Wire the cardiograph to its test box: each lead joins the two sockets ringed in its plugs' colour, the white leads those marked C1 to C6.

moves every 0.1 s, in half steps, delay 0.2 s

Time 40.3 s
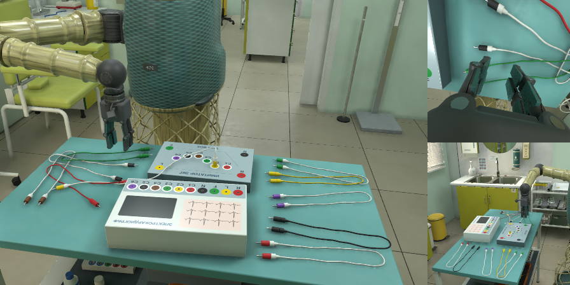C528 R424645524500600500406500535044e309571553

R524500527500562500500e516500487
R524500527500560500500e516504487
R522498526500560500500e513500488
R522502526500556500500e516502487
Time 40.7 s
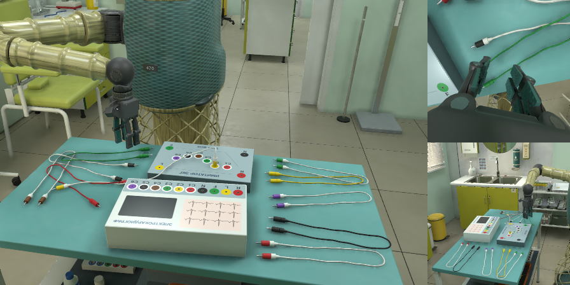C528 R429645530500600499432500573044e312570550

R518500520501548498500e515502491
R515500517501538498500e507502494
R510500513500526500500e507502494
R506498507502516501500
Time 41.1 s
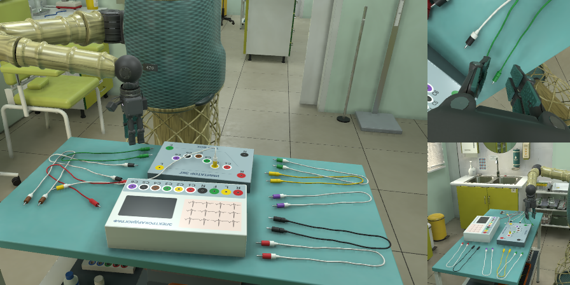C528 R433645535500600500465500594044e315571548

R503500503502508501500
R502500501
hold
hold
